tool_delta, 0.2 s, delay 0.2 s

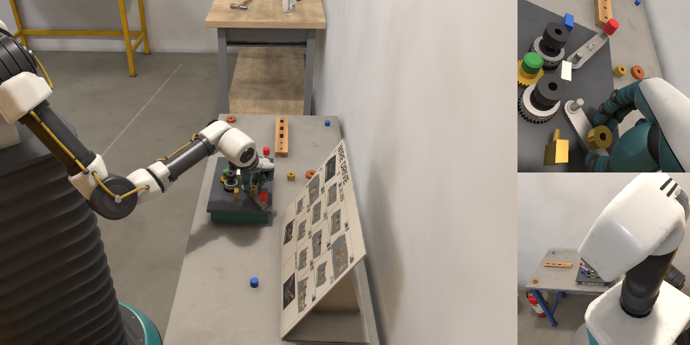R -18 808 1091, -1 100 -1, 47 1 88, 29, tips 14 24 125, 24 69 125, 6 69 125, -10 40 64, -21 39 57. Base. Camera 1696, 0 57 82, 100 0 0

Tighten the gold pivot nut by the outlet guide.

R500501499500501407499t500500500m500500500r500500501l500500502 B500500500
